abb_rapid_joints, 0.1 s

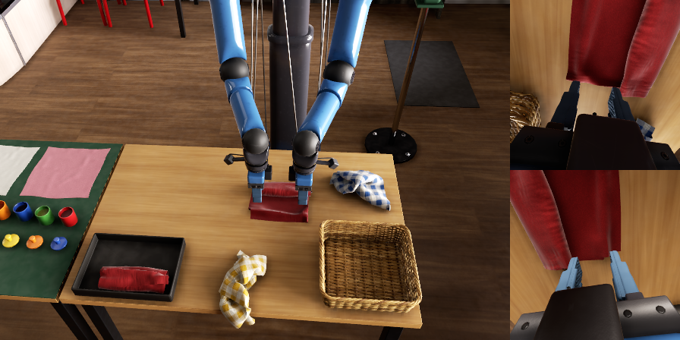R joints -18 17 74 0 -91 -73, 519 -70 77, 0 0 -100, 100 2 0, 42. L joints -18 17 74 0 -91 -72, 519 74 78, 0 1 -100, -100 0 0, 43. Torso joints 783. Base. Camera 1458 51 1156, -69 -9 -72, -10 99 -3
T_ROB_R: MoveAbsJ [-18.2,17.3,73.7,0.1,-90.7,-72.8], vmax, fine, tool0;
T_ROB_R: g_MoveTo 42.3;
T_ROB_L: MoveAbsJ [-18.1,17.4,73.8,-0.3,-91.4,-71.9], vmax, fine, tool0;
T_ROB_L: g_MoveTo 42.8;
Set_torso [782.6];
Set_base [0.0,0.0,0.0];

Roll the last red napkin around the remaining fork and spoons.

T_ROB_R: MoveAbsJ [-18.0,18.3,69.6,0.1,-87.7,-73.0], vmax, fine, tool0;
T_ROB_R: g_MoveTo 45.3;
T_ROB_L: MoveAbsJ [-18.1,18.7,69.3,-0.4,-88.2,-71.8], vmax, fine, tool0;
